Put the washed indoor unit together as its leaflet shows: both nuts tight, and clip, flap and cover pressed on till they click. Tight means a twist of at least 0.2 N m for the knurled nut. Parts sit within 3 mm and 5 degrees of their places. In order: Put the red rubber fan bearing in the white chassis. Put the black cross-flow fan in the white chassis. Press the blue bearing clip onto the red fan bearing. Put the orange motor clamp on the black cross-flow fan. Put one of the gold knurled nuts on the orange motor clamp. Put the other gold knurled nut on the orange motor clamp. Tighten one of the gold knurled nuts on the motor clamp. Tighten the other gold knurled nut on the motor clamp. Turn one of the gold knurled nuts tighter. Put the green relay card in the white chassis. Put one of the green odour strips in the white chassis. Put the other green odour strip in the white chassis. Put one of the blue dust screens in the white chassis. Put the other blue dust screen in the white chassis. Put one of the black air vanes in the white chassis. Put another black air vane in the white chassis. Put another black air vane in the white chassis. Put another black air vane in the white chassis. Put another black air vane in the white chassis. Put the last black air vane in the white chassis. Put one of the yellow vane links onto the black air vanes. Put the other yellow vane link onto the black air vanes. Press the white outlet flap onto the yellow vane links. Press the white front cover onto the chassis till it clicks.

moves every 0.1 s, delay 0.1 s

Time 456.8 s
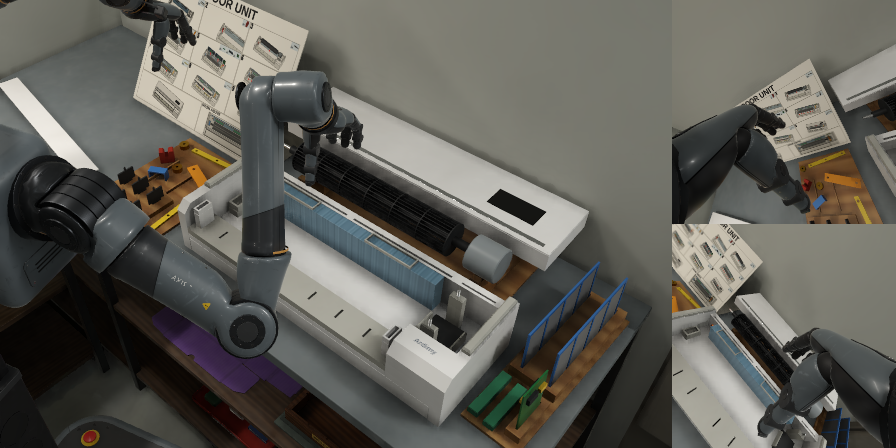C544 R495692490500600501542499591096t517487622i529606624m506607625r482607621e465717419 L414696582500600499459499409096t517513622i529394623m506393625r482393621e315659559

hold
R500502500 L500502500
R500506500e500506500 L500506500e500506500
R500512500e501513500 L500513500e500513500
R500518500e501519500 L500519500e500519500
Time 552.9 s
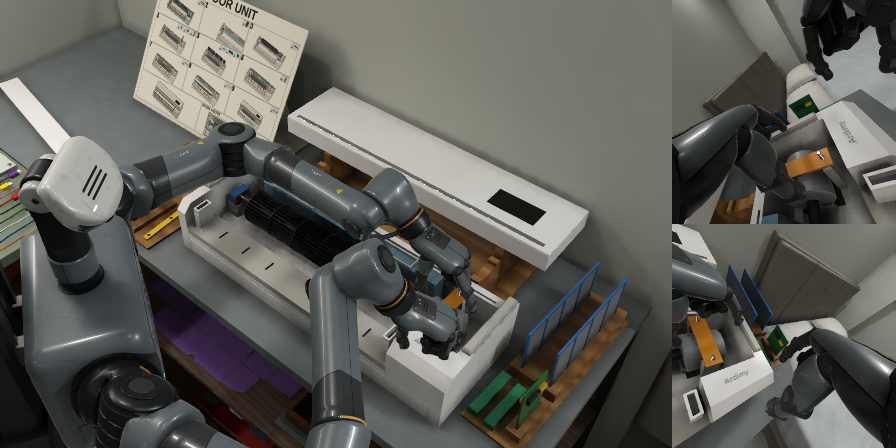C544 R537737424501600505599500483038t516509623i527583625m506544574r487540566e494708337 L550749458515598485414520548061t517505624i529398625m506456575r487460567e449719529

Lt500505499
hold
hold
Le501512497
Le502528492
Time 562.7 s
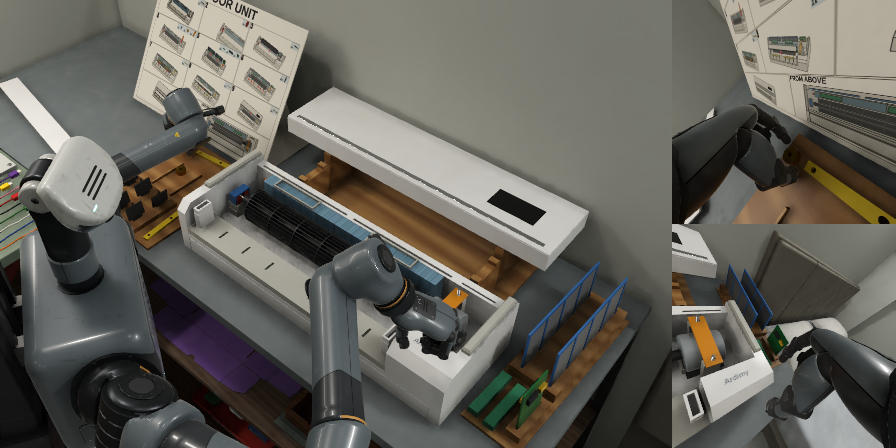C544 R537737424501600505599500483038t516509623i527583625m506544574r487540566e494708337 L403784617497600503544504410020t517479623i526428625m506456575r487460567e353752528

hold
Lt500496500i499505500
hold
Li499506500
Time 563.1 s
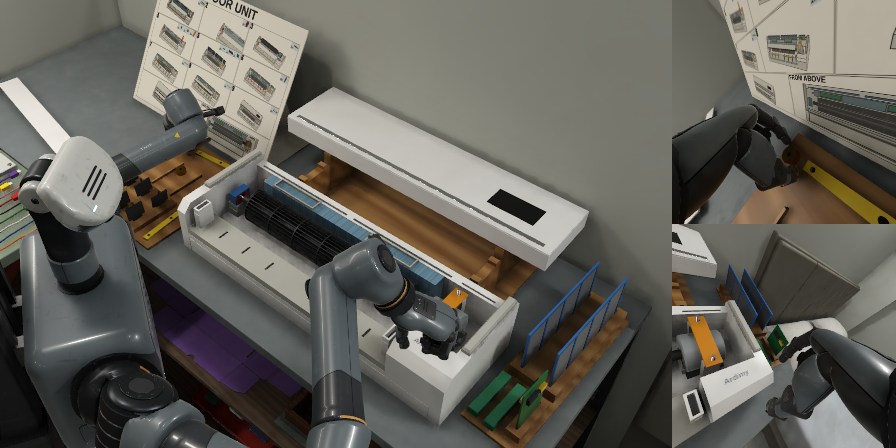C544 R537737424501600505599500483038t516509623i527583625m506544574r487540566e494708337 L403784616497600503544504410018t517478623i526431625m506456575r487460567e353752528

L500501500t500496500i499506500
Li499506500
Lt500496500i499506500
Lt501499500i500503499
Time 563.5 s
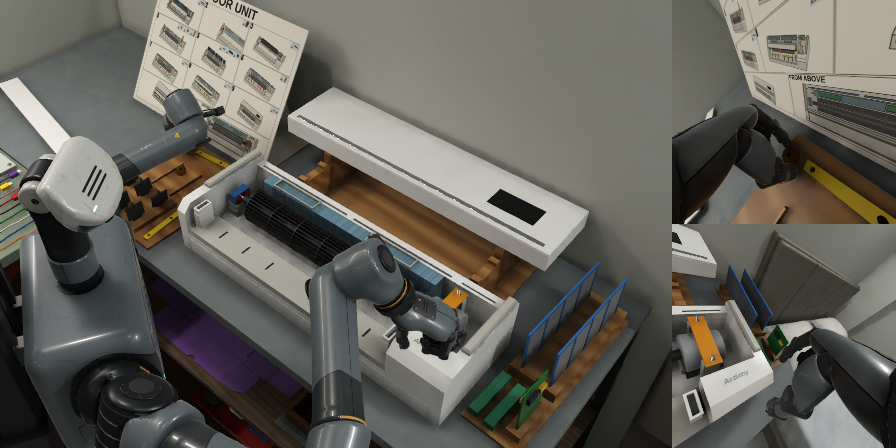C544 R537737424501600505599500483038t516509623i527583625m506544574r487540566e494708337 L403784616498600503544504410012t516475623i525437626m506456575r487460567e353752528

Lt501491498i499510496m500500499r500500498
Lt502482495i499518493m500500497r500500497
Lt502476492i498522490
L500493500i498521491m500500497r500500497
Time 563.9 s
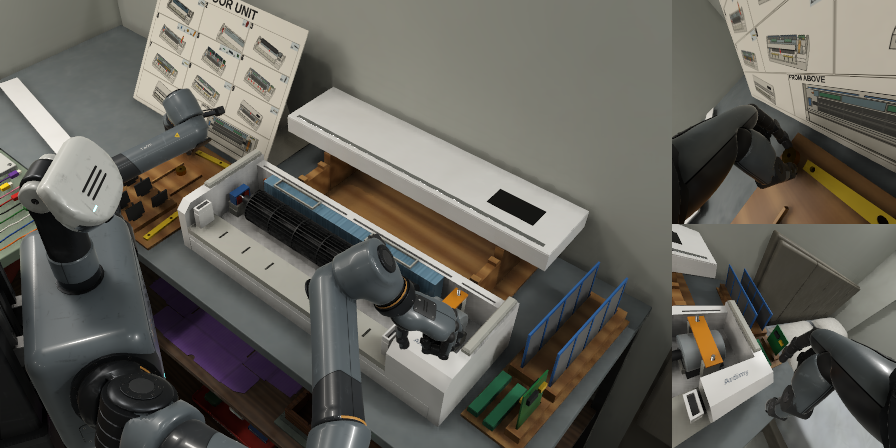C544 R537737424501600505599500483038t516509623i527583625m506544574r487540566e494708337 L403784616498600503544504410010t516474623i525439625m506456573r487460565e353752528

L499480500500502500500t504477493i498522491m500500497r500500497
L500465500500505500500t506478494m500500497r500500497e496488505
L500454499500507501500t507478494m500500497r500500497e496484507
L501448498500508501500e498484508
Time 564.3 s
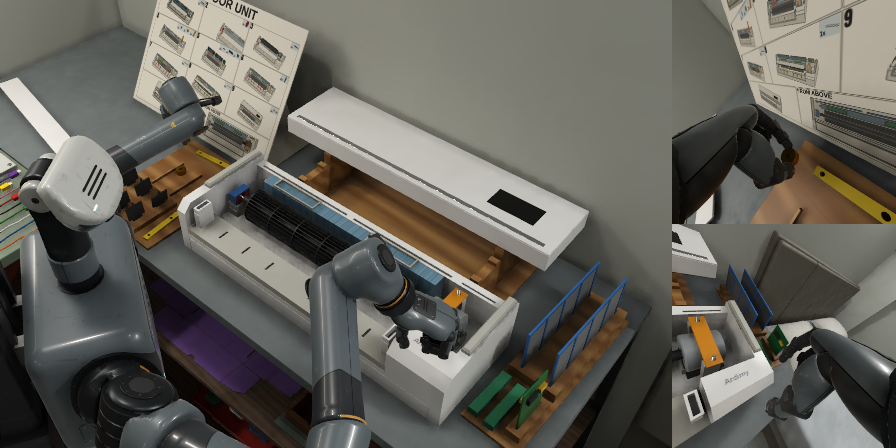C544 R537737424501600505599500483038t516509623i527583625m506544574r487540566e494708337 L403773616497600503540504408008t513473623i525439625m506456569r487460561e352750529

L504447497500510500500t507478493i498522490m500500497r500500497e499485508
L512452492500512500500e501487508
L523459484500514500500e504490508
L533471478500515500500t507477493m500500497r500499499e505493507
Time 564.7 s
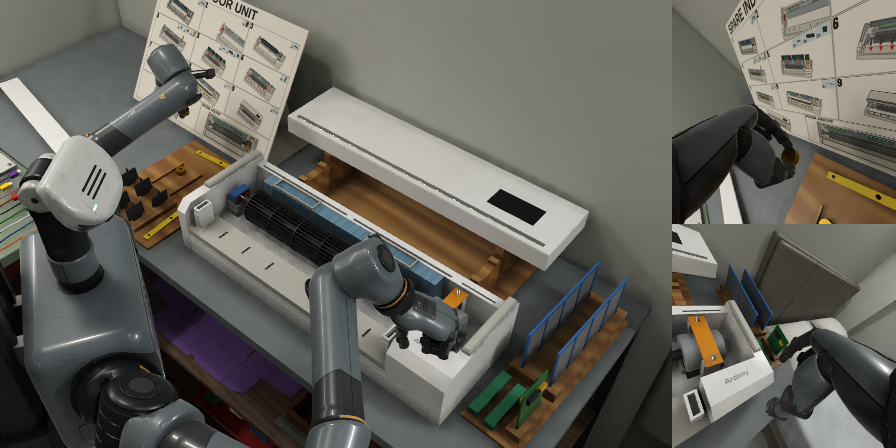C544 R537737424501600505599500483038t516509623i527583625m506544574r487540566e494708337 L406752614498600503524504403009t514473623i525439625m506456566r487460558e352743532

L539485474500516500500e506496506
L543494471500515500500e507499505
L544498470500515500500t507477493m500499499r500499499e508500505
L544500470500515500500e510497507
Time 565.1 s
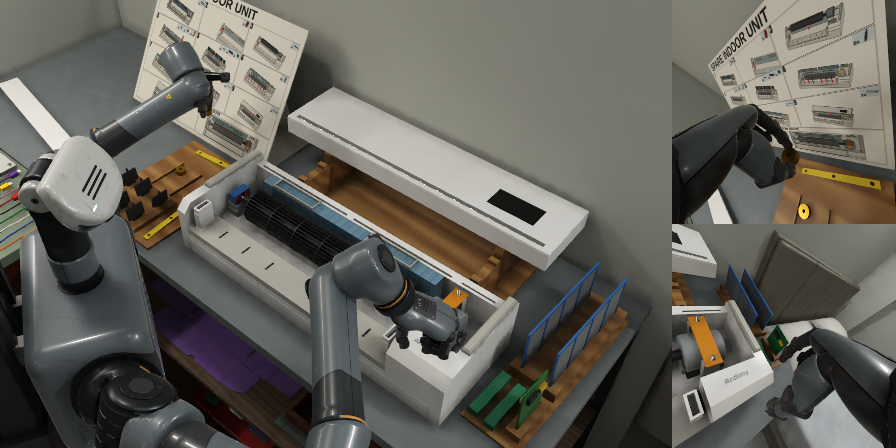C544 R537737424501600505599500483038t516509623i527583625m506544574r487540566e494708337 L424745602498600504501504400009t515473623i525439625m506456564r487459557e355741535

L544500470499514499500e510496508
L543500471499514499500e512494509
L543500471500515500500
L544500470500515500500
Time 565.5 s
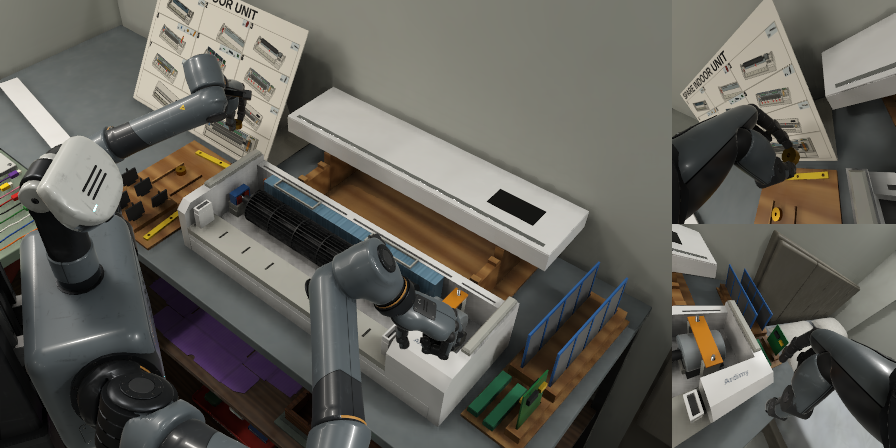C544 R537737424501600505599500483038t516509623i527583625m506544574r487540566e494708337 L443746589499600504479504402009t515473623i525439625m506455563r487458557e359739539

L544500470500514499500
L543499470500514499500
L542499469499515499500e518485511
L542500468499515499500
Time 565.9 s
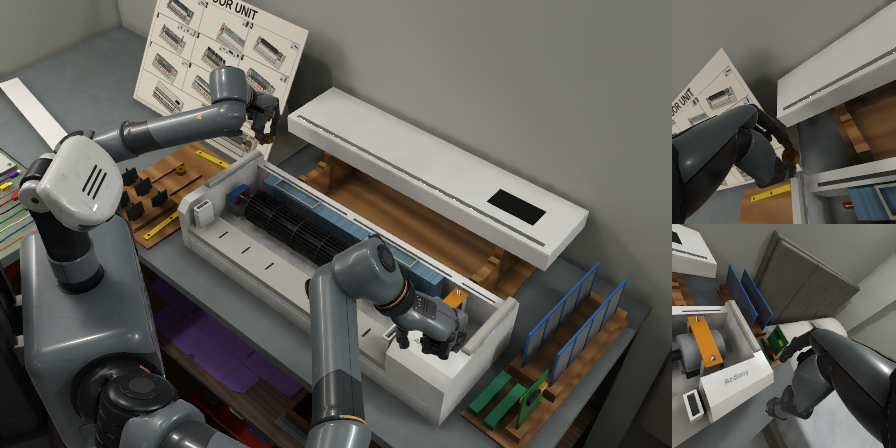C544 R537737424501600505599500483038t516509623i527583625m506544574r487540566e494708337 L463746575500600505458504409009t515473623i525439625m506455563r487458557e367735544

L541500467500515499500
L541499467500515499500
L541499466499515499500
L540500465499515499500
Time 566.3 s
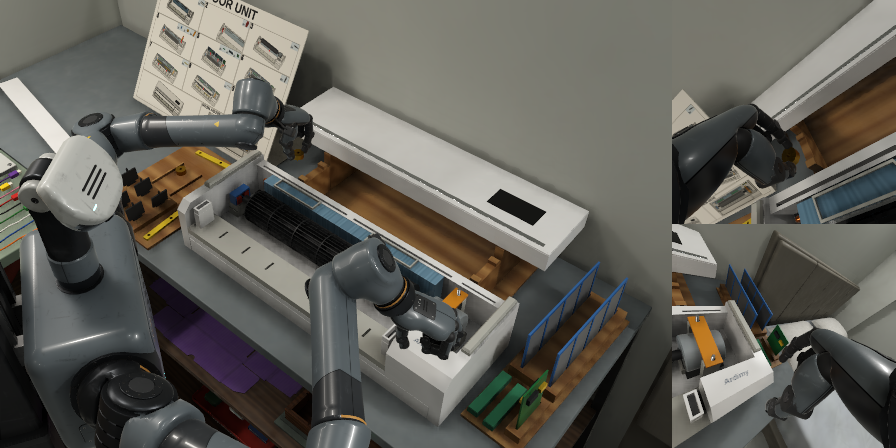C544 R537737424501600505599500483038t516509623i527583625m506544574r487540566e494708337 L481746560501600504438504422009t515473623i525439625m506455563r487458557e377727548

L539500465500514499500
L539500464500514499500
L538500463499515499500
L538499462499515499500
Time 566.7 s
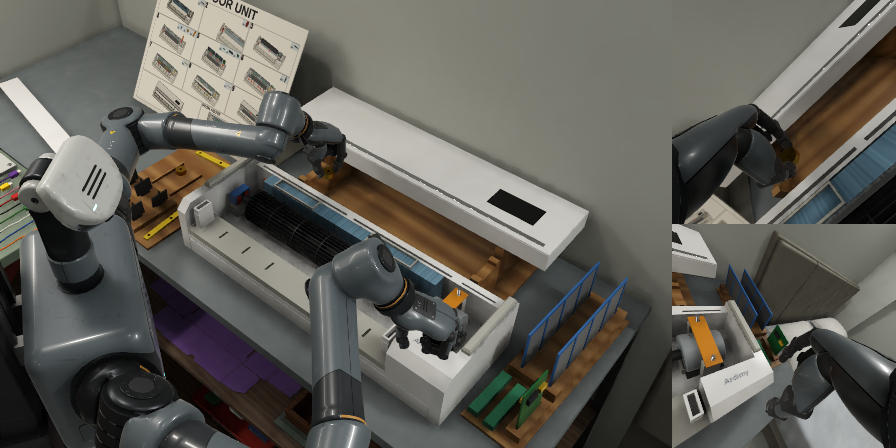C544 R537737424501600505599500483038t516509623i527583625m506544574r487540566e494708337 L498746544501600504422504437009t515473623i525439625m506455563r487458557e391725551

L537499461499515499500
L536500460500515499500
L535500459500515499500t507477492r500499500
L534500458500515499500
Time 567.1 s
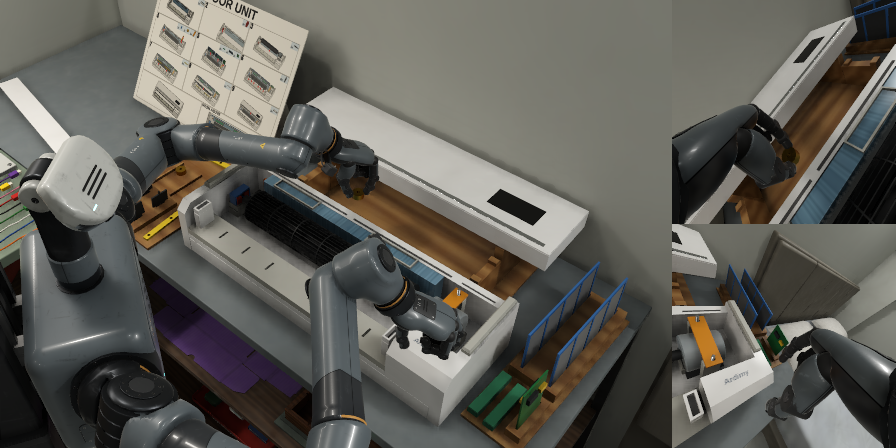C544 R537737424501600505599500483038t516509623i527583625m506544574r487540566e494708337 L513746527502600503410503456009t515473623i525439625m506455563r487458557e409730549

L533500458499515499500
L533500458499515499500
L533500458500515499500
L533500458500514499500
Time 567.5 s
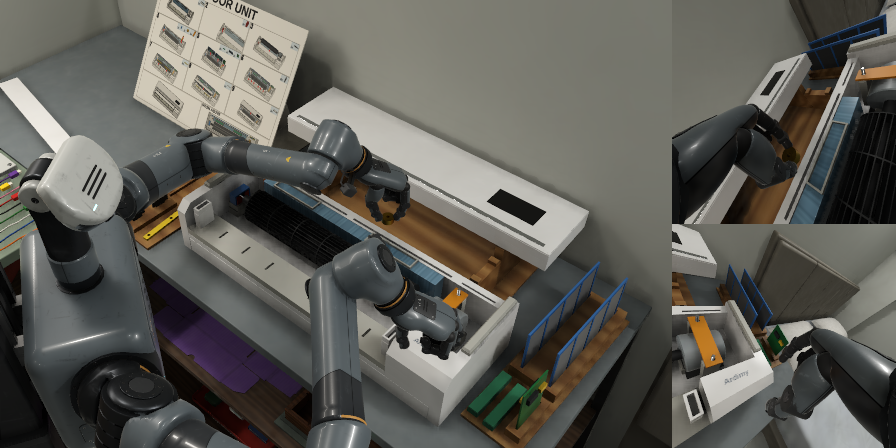C544 R537737424501600505599500483038t516509623i527583625m506544574r487540566e494708337 L528747508503600502403503478010t517473623i525439625m506455563r486457557e426732543

L533499458500514499500
L532499458500515500500e533493479
L532500457499515500500
L533500458499514499500
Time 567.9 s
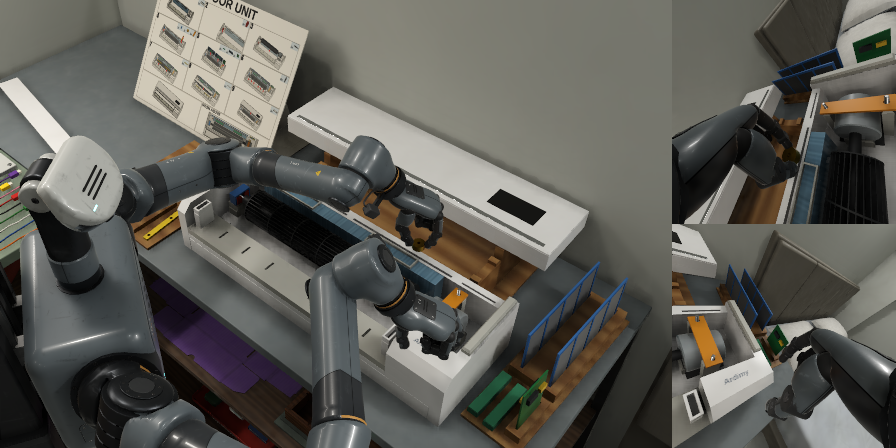C544 R537737424501600505599500483038t516509623i527583625m506544574r487540566e494708337 L542747490503600502400503500010t517473623i525439625m506455563r486457557e441731533

L533500458500514499500
L529501462500513499500
L523504470499511499500
L515504481499507499500
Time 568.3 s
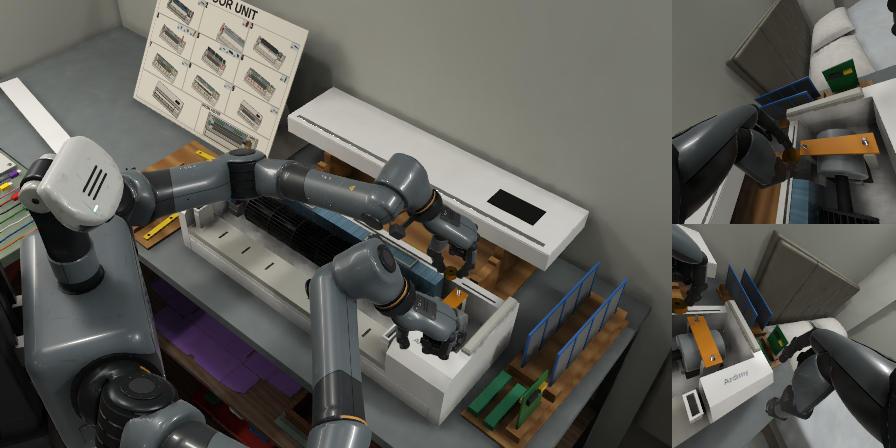C544 R538737423501600505599500483038t516509623i527583625m506544574r487540566e494708337 L555747472503600501402503520010t517473623i525439625m506455563r486457557e454728521

L506504492
hold
L500501501
hold
